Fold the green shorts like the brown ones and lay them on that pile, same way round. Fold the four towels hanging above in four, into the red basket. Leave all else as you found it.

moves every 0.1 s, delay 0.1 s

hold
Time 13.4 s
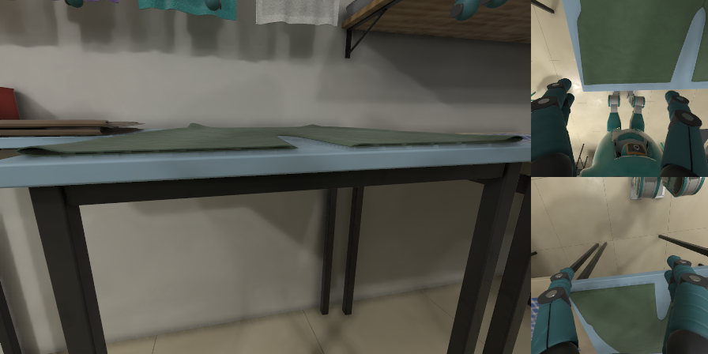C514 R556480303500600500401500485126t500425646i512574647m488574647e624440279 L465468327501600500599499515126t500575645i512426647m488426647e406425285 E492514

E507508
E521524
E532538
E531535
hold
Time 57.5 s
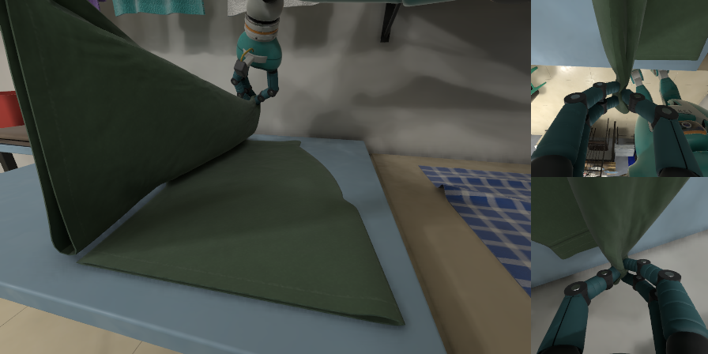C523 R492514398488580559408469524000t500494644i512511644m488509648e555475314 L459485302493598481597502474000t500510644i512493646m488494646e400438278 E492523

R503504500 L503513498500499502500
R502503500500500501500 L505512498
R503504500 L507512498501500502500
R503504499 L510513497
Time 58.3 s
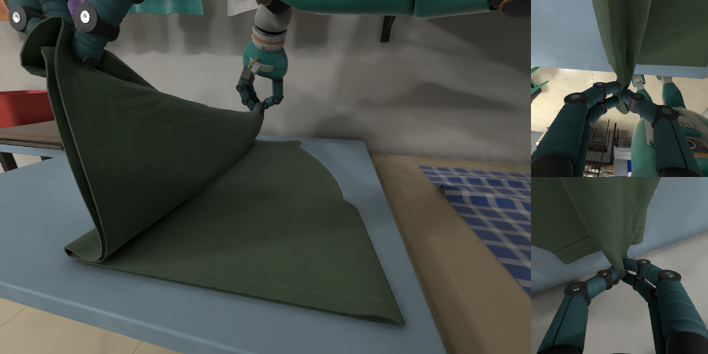C523 R494518397486580558409466524000t500494644i512511644m488509648e559478314 L465496300488598482597507475000t500510644i512493646m488494646e405441282 E492523

R504506500500500501500 L516513496501500502500
R504506500 L517512496501500503500
R504505500501500501500 L518512496
R504507499 L518514496501500502500
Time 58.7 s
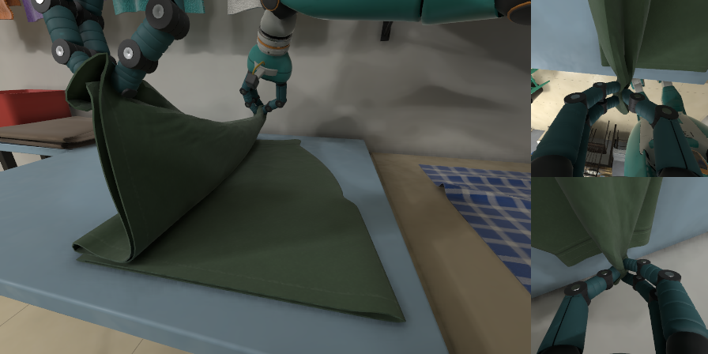C523 R496520398485580558409465524000t500494644i512511644m488509648e562480314 L473502299483597483596512475000t500510644i512493646m488494646e413442287 E492523

R504506499500500501500 L517515496501500503500
R504506500500500502500 L517514497501500503500
R504507500 L517515497501500503500
R503507499 L517515496
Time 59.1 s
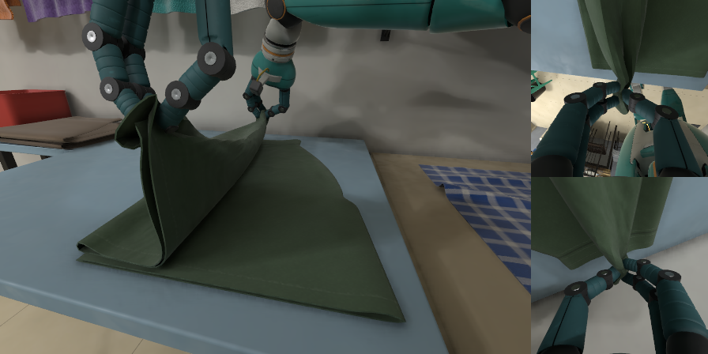C523 R498523397483579559410463524000t500494644i512511644m488509648e564482314 L480508297479597484596516476000t500510644i512493646m488494646e422444291 E492523

R503506499 L517515496501500502500
R504506500500500501500 L516515496501500503500
R504506500 L516515497501500503500
R504506500 L516515497501500503500
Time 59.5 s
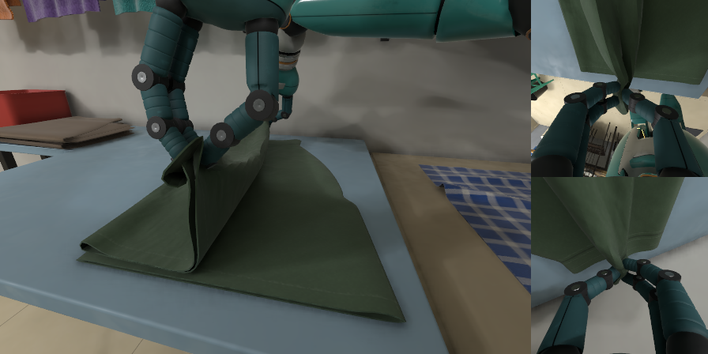C523 R499526397482579559411462524000t500494644i512511644m488509648e566483313 L488515296475596486595521476000t500510644i512493646m488494646e432448294 E492523

R503506500 L515514497501500503500
R503506499501500501500 L515514496
R503506499 L514513497501500502500
R503506500 L513513497501500503500
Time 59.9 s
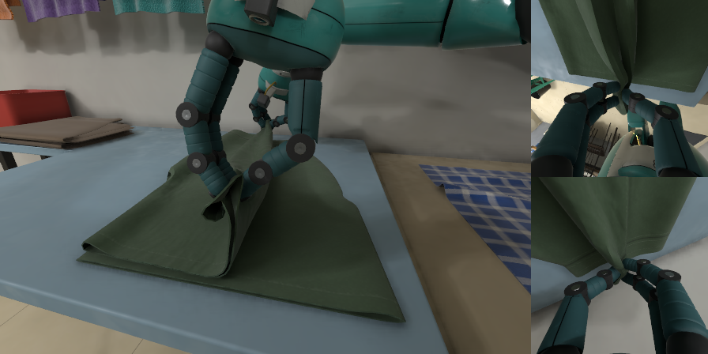C523 R500528397481579559411461523000t500494644i512511644m488509648e568485313 L493520295472595486594525476000t500510644i512493646m488494646e438450295 E492523

R501505500 L512512497
R501505500 L511513497500500502500
R501505500500500501500 L510512498500500503500
R501505500 L509512498501500503500
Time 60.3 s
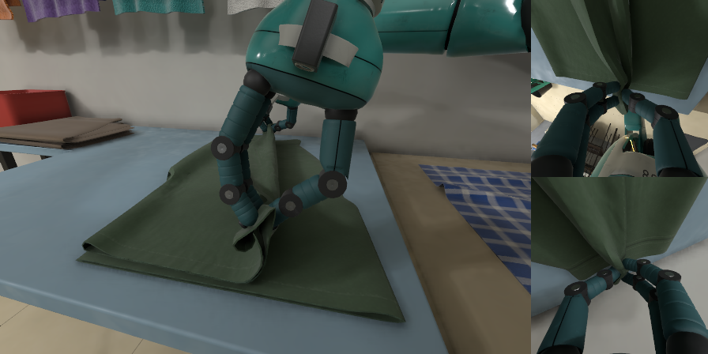C523 R501531397481578559411461523000t500494644i512511644m488509648e569486312 L499527294467594487593529476000t500510644i512493646m488494646e448455296 E492523

R501504500 L508511498501500502500
R501504499 L507511498501500502500
R501504500 L506510498
R501503500500501501500 L505508498500500501500
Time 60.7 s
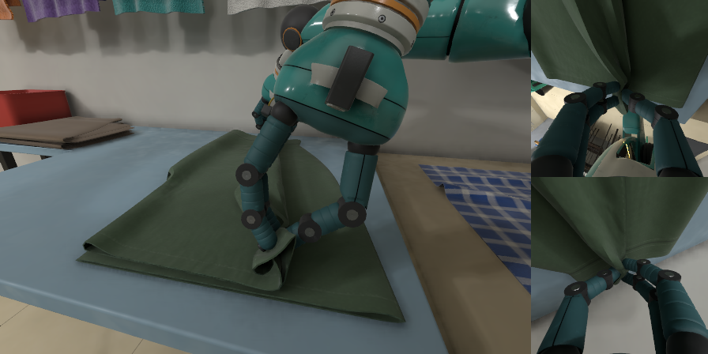C523 R501533396480578559411460523000t500494644i512511644m488509648e569487312 L502531293464592488591533477000t500510644i512493646m488494646e454457296 E492523

R500502500 L503505499500500501500
hold
hold
hold
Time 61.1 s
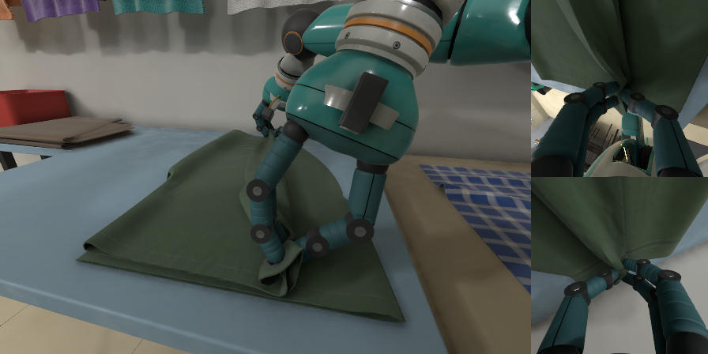C523 R502533396480578559412459524000t500494644i512511644m488509648e569488312 L503533293463592489591534477000t500509644i512493646m488494646e455458296 E492523

hold
hold
hold
R500500500500500499500t500522486i500488494m500478488 Lt500479487i500516491m500516491
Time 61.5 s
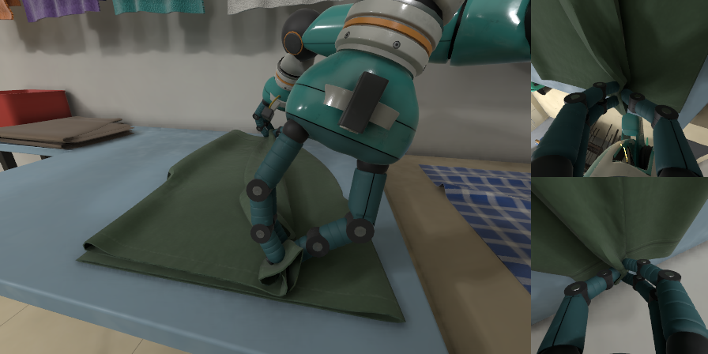C523 R502533396480578559412459524000t500494644i512511644m488509648e569488312 L503533293463592489591534477000t500509644i512493646m488494646e455458296 E492523

R500499500t500500497i500505500m500500497 L500500500500501499500t500499498i500496499m500496499
R500499500500500498500t500471502i500527503m500527500 L500499500499501498500t500527502i500470502m500470502
R500499500500500497500t500460502i500532503m500536500 L500499499499500498500t500534503i500462502m500462502
R500499500499500497500t500460502i500532502m500535500 L500499499499500498500t500538501i500464500m500466501
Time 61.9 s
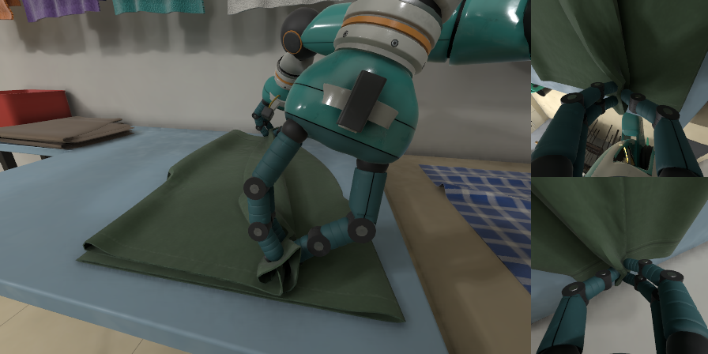C523 R502533396481578559411461524009t500489644i512517645m488513647e569487312 L503533293464593488591533476010t500513644i512486646m488487646e454458296 E492523

R501499500499500497500t500477499i500518499 L501499500499500498500t500521499i500480499m500479499
R501499500499500497500t500491499i500508499 L501499501499500498500m500491499
R501499500499500497500 L500499500500500498500
R500499500499499497500 L500499500500500497500
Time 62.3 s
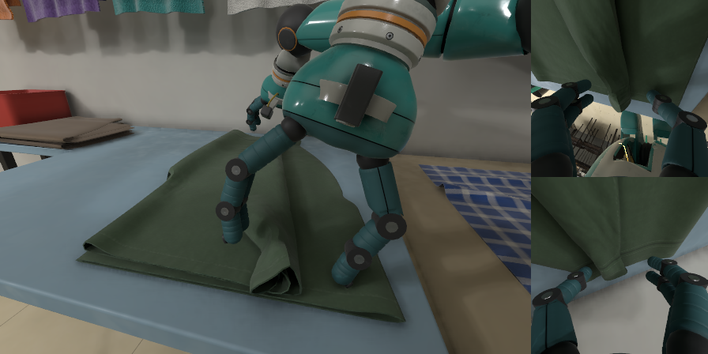C523 R502533396486580558409466524080t500451646i512548647m488547647e567486312 L504533293467594487592529475079t500549645i512452647m488453647e452458296 E492523

R500499500499499497500 L501499500499500497500
R500499500499500497500 L501499500499500497500
R501499499500500497500 L501499499499500497500
R500499499500500497500 L500498499499500497500
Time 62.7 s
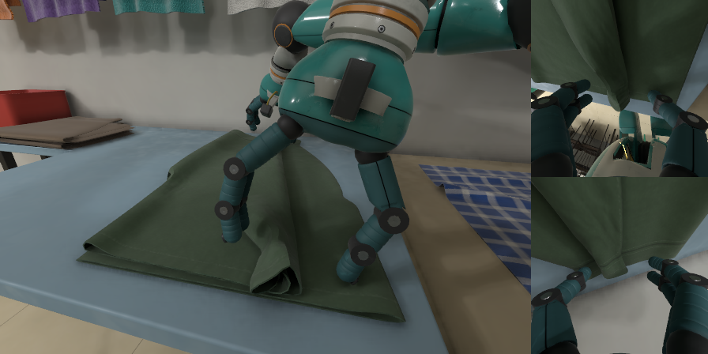C523 R502532396489581557408470524080t500451646i512548647m488548647e565485313 L504532293471595486594525475080t500549645i512452647m488453647e450458296 E492523

R500499500499500497500 L500499500499500498500
R500499500499500496500 L501499500499500498500
R501499500499500497500 L501499500499500497500
R501499500499500498500
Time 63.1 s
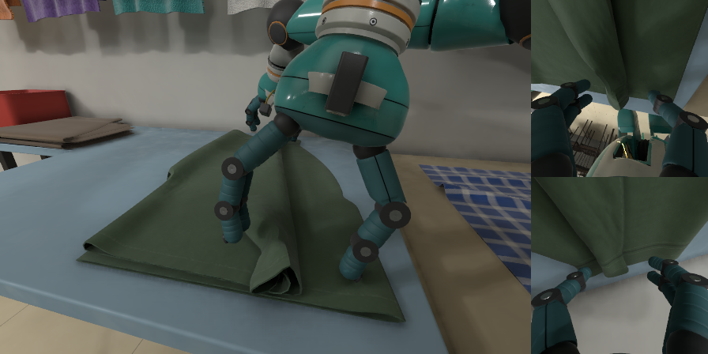C523 R502532396493582557406475524080t500451646i512548647m488548647e563484313 L504532293474596485594521475080t500549645i512452647m488453647e448459296 E492523

R500499500499500498500 L500499500499500498500
R500499500500500498500
R500499500500500498500 L500499500500500499500
hold
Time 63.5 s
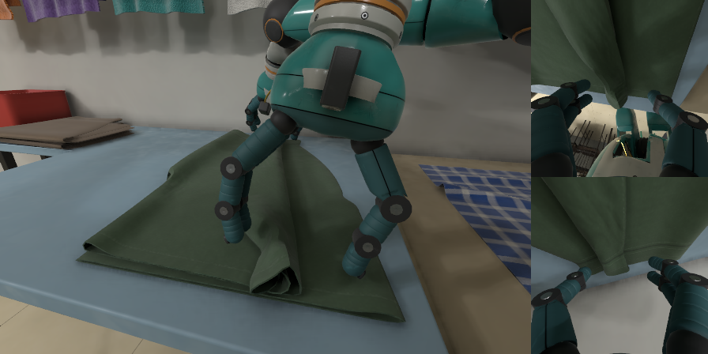C523 R503531396496583556405478524080t500451646i512548647m488548647e562483313 L505531293478596484595518475080t500549645i512452647m488453647e446459296 E492523

R500500500 L500500500
hold
hold
hold
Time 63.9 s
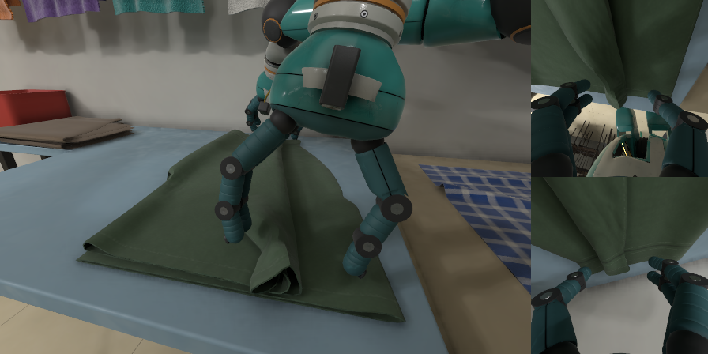C523 R503531396496583556405479524080t500451646i512548647m488548647e561483313 L505531293478596484595518475080t500549645i512452647m488453647e446459296 E492523

hold
hold
L499500500500500499500
R500500499499500499500 L498500501500500498500
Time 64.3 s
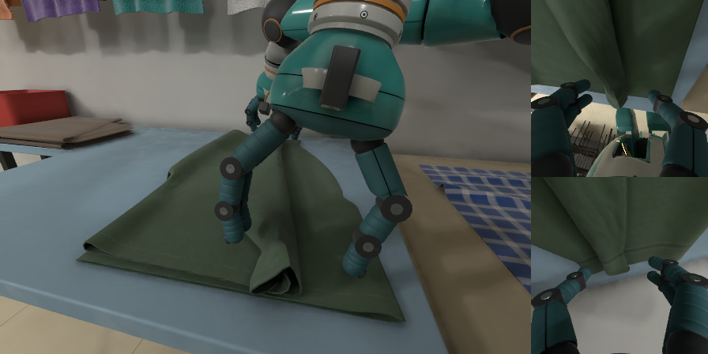C523 R503531396496583556405479524080t500451646i512548647m488548647e562483313 L505531293478596484595518475080t500549645i512452647m488453647e446459296 E492523

R499500499499500498500 L497500502500500498500
R498500499499500498500 L496500502500500498500
R499500498498500497500 L495500501501500497500
R500499498498500497500 L495500501501500497500
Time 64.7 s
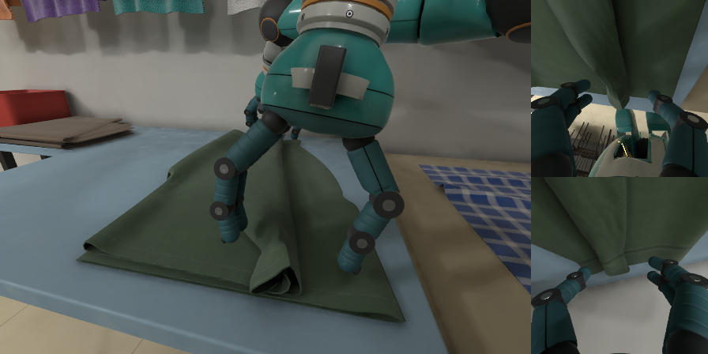C523 R503531396498584555405482525080t500451646i512548647m488548647e559482314 L503531293481597485596514475080t500549645i512452647m488453647e442459296 E492523

R499499498498500497500 L496500502500500497500e491496499
R499500498498500497500 L497500502500500497500e491497499
R498500498498500497500 L496500502501500497500
R499502497498500497500 L496501502501500496500
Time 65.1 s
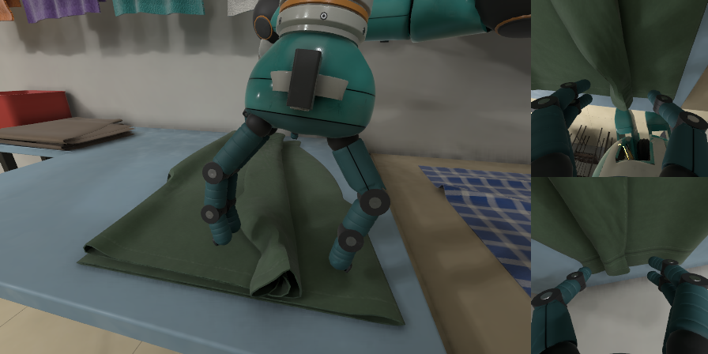C523 R502532395502585552404487525080t500451646i512548647m488548647e556481314 L502532294486598486596510475080t500549645i512452647m488453647e438459296 E492523

R498499497499500497500 L497499502501500496500
R499499496498500497500 L497499502501500496500
R499500496498500497500 L497500502501500496500
R499500496498500496500 L497501503501500495500
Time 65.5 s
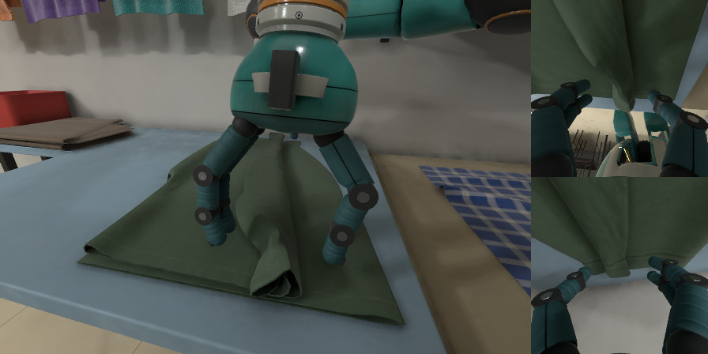C523 R502532394506586551404492525080t500451646i512548647m488548647e555480314 L501532294491599487597505475080t500549645i512452647m488453647e434459296 E492523

R498500496497500496500 L499500502500500495500
R497500496497500496500 L499500502500500495500
R498500495498500496500 L499500502501500496500
R498500495498500496500 L499500502501500496500
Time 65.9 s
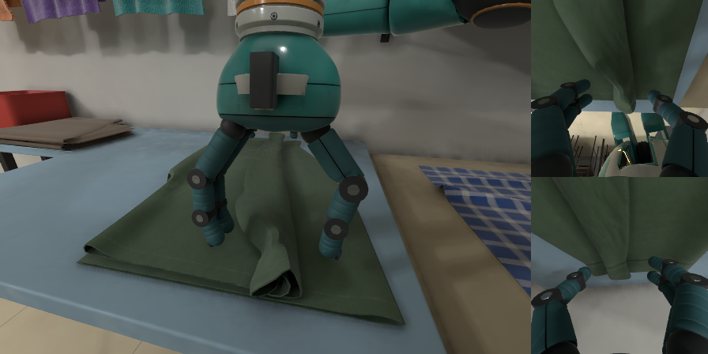C523 R501532392511587547403498525080t500451646i512548647m488548647e551479313 L500532295498599488597499475080t500549645i512452647m488453647e429460295 E492523

R498500495497500496500 L500500502501500495500
R498500495497500496500 L500501502501500495500
R499501495498500497500 L500501502501500496500
R500503495499500498500 L501501502500500497500
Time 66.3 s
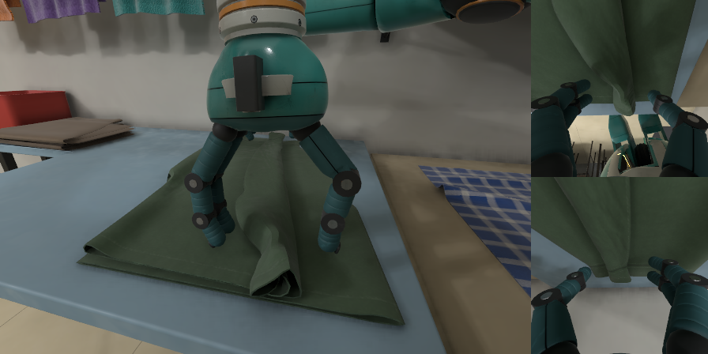C523 R501531390516588544403505525080t500451646i512548647m488548647e547478313 L500532296505599490596492475080t500549645i512452647m488453647e425461294 E492523

R500504496 L502502502
R500504496 L501503501500500499500
R501504496 L502503501501500499500
R501503497 L503502501
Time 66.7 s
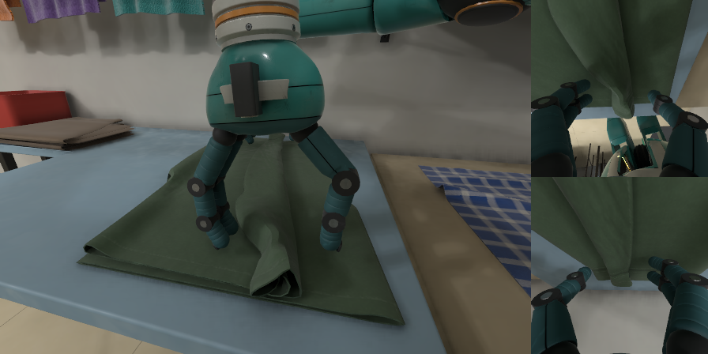C523 R501533387518588544403507525080t500451646i512548647m488548647e548480313 L500533297508599490596489475080t500549645i512452647m488453647e424463294 E492523

R502503498 L504503500
R503503498 L504504500
R503502498 L505504500
R504501498 L505502500
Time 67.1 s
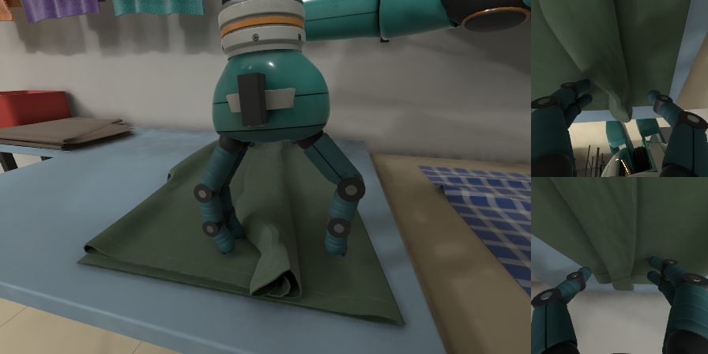C523 R502535386518588544404507525080t500451646i512548647m488548647e550480313 L502535297509599491596489475080t500549645i512452647m488453647e426464294 E492523

R504500498 L505501500
R505500498 L506500499
R506500499 L506500498
R506500499 L506500498
